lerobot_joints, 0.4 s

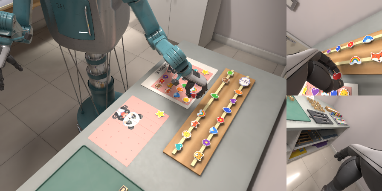R joints 27 10 -29 122 1 -104 31, 457 -121 171, 0 0 -100, 100 0 0, 96, tips 15 -12 123, 21 106 124, 4 106 125. L joints -8 21 40 112 -11 -102 69, 220 606 75, 0 0 -100, 32 -95 0, 20, tips 15 -27 124, 21 -60 125, 3 -65 126. Torso joints 360. Base. Camera 915 604 781, -65 -22 -73, -32 95 0
{"right_j1.pos": 27.0, "right_j2.pos": 9.9, "right_j3.pos": -29.4, "right_j4.pos": 122.1, "right_j5.pos": 1.0, "right_j6.pos": -104.2, "right_j7.pos": 31.0, "right_grip.pos": 100, "right_thumb_x.pos": 15.0, "right_thumb_y.pos": -12.0, "right_thumb_z.pos": 123.1, "right_index_x.pos": 21.2, "right_index_y.pos": 105.6, "right_index_z.pos": 124.3, "right_middle_x.pos": 4.0, "right_middle_y.pos": 106.3, "right_middle_z.pos": 125.3, "left_j1.pos": -8.2, "left_j2.pos": 20.8, "left_j3.pos": 40.5, "left_j4.pos": 111.7, "left_j5.pos": -11.3, "left_j6.pos": -102.5, "left_j7.pos": 69.0, "left_grip.pos": 21, "left_thumb_x.pos": 15.0, "left_thumb_y.pos": -27.1, "left_thumb_z.pos": 124.4, "left_index_x.pos": 21.0, "left_index_y.pos": -59.7, "left_index_z.pos": 125.0, "left_middle_x.pos": 3.4, "left_middle_y.pos": -64.7, "left_middle_z.pos": 125.8, "t1.pos": 360.0, "forward.pos": 0.0, "left.pos": 0.0, "turn_left.pos": 0.0}

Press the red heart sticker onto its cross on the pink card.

{"right_j1.pos": 27.0, "right_j2.pos": 9.9, "right_j3.pos": -29.3, "right_j4.pos": 122.1, "right_j5.pos": 1.1, "right_j6.pos": -104.2, "right_j7.pos": 31.0, "right_grip.pos": 100, "right_thumb_x.pos": 15.0, "right_thumb_y.pos": -12.0, "right_thumb_z.pos": 123.1, "right_index_x.pos": 21.2, "right_index_y.pos": 105.6, "right_index_z.pos": 124.3, "right_middle_x.pos": 4.0, "right_middle_y.pos": 106.3, "right_middle_z.pos": 125.3, "left_j1.pos": 4.5, "left_j2.pos": 18.4, "left_j3.pos": 23.1, "left_j4.pos": 108.8, "left_j5.pos": -20.9, "left_j6.pos": -110.7, "left_j7.pos": 76.4, "left_grip.pos": 6, "left_thumb_x.pos": 14.9, "left_thumb_y.pos": -32.6, "left_thumb_z.pos": 123.4, "left_index_x.pos": 20.8, "left_index_y.pos": -57.2, "left_index_z.pos": 124.3, "left_middle_x.pos": 3.8, "left_middle_y.pos": -62.5, "left_middle_z.pos": 125.1, "t1.pos": 359.6, "forward.pos": 0.1, "left.pos": 0.0, "turn_left.pos": 0.0}
